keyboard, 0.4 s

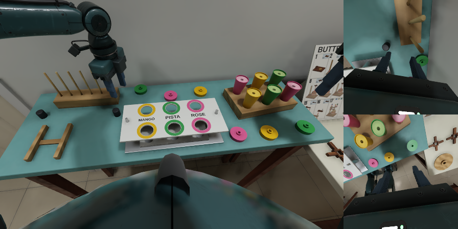R 373 222 259, 0 100 0, 100 0 -5, 62. L -182 337 400, 0 100 0, 27 0 96, 52. Base. Head 0 50. Camera 419, 0 77 64, 100 0 0

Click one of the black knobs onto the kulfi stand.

L> a11 f24 s41
